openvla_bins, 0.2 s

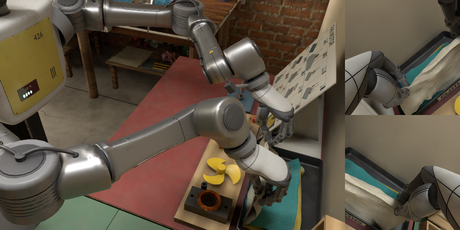R 205 172 690, 4 75 66, 93 21 -29, 0, tips 17 41 135, 26 54 136, 8 57 137, -11 52 132. L 259 62 824, -1 81 58, -86 -30 42, 0, tips 18 -48 132, 25 -62 135, 7 -62 133, -11 -59 131. Base. Camera 677, 1 -78 -63

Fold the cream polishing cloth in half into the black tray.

130 131 128 128 128 128 0 128 128 128 128 128 128 128 128 128 128 128 128 131 132 129 128 128 128 0 128 128 128 128 128 128 128 128 128 128 128 128 128 128 128
